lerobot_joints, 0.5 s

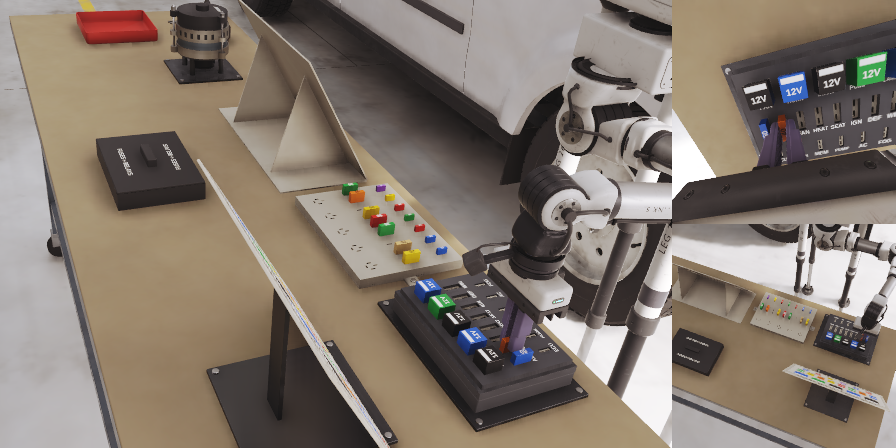R joints -91 98 84 102 81 94 -11, 623 323 51, 0 0 -100, 0 -100 0, 8. Torso joints 589. Base. Camera 1222 896 687, -40 -75 -52, -90 42 9
{"j1.pos": -91.4, "j2.pos": 98.0, "j3.pos": 84.3, "j4.pos": 101.6, "j5.pos": 80.9, "j6.pos": 94.1, "j7.pos": -10.8, "grip.pos": 7, "t1.pos": 588.9, "forward.pos": 0.0, "left.pos": 0.0, "turn_left.pos": 0.0}

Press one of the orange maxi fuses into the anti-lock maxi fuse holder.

{"j1.pos": -91.7, "j2.pos": 98.0, "j3.pos": 84.5, "j4.pos": 102.0, "j5.pos": 81.1, "j6.pos": 93.9, "j7.pos": -10.9, "grip.pos": 21, "t1.pos": 588.1, "forward.pos": 0.0, "left.pos": 0.0, "turn_left.pos": 0.0}
